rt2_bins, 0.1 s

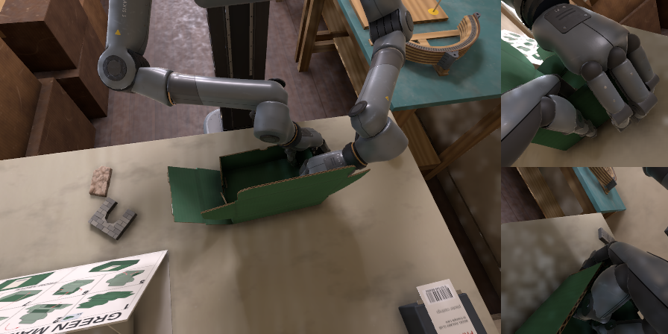R 473 82 827, 21 6 -97, -29 96 0, 45, tips 17 16 123, 26 78 124, 6 78 124, -15 78 121. L 540 87 825, 0 -7 -100, 2 100 -7, 16, tips 17 -31 127, 25 -64 126, 6 -63 128, -14 -61 121. Base. Camera 827 -145 1520, -45 10 -89, 20 98 1

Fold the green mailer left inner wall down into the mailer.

0 128 128 128 128 128 128 156 128 129 128 128 126 128 128 126 128 128 126 128 128 128 128 128 128 128 251 128 128 128 128 128 128 128 128 128 128 128 128 128 128 128
